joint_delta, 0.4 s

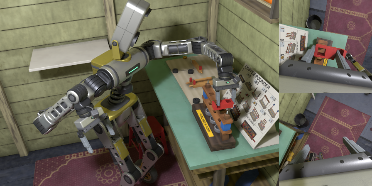R joints 153 98 -109 112 -88 109 -165, 336 -471 362, 42 0 -91, 0 -100 0, 110. L joints 100 25 -87 66 -84 86 -1, 585 115 285, 19 -17 -97, -69 -73 0, 64. Torso joints 404. Base. Camera 1028 -1013 1162, -54 62 -57, 78 62 -7

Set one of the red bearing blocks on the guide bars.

L482501494506491481497490 B500500500
